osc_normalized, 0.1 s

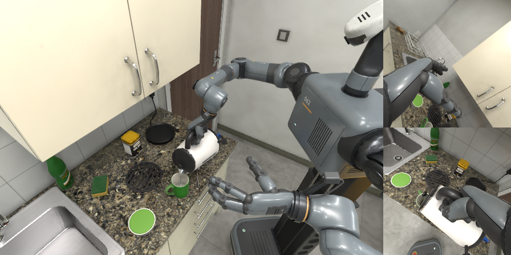R 491 -124 242, -14 38 -91, 79 -51 -34, 0, tips 38 62 103, 25 41 64, 6 40 65, -13 38 59. L 447 191 467, 49 -87 -2, -87 -49 1, 96, tips 17 13 122, 29 -106 124, 6 -107 125, -18 -107 121. Camera 571 486 872, -6 -75 -66, -100 8 0

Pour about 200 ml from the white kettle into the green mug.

[0.000, 0.000, 0.000, 0.000, 0.000, 0.000, 1.00, 0.000, 0.000, 0.000, 0.000, 0.000, 0.000, 0.000, 0.000, 0.000, 0.000, 0.000, 0.000, 0.000, 0.000, 0.000, 0.000, 0.000, 0.000, -1.00, 0.000, 0.000, 0.000, 0.000, 0.000, 0.000, 0.000, 0.000, 0.000, 0.000, 0.000, 0.000]
